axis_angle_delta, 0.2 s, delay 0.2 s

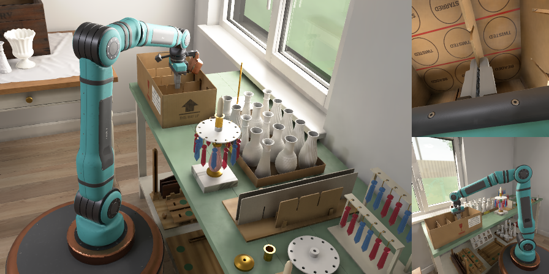R 567 330 104, 0 0 -100, 18 98 0, 2. Base. Camera -269 -1169 962, 47 69 -55, 85 -53 6

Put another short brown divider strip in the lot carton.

position: 0.0 0.0 -0.1; gripper: 1.6
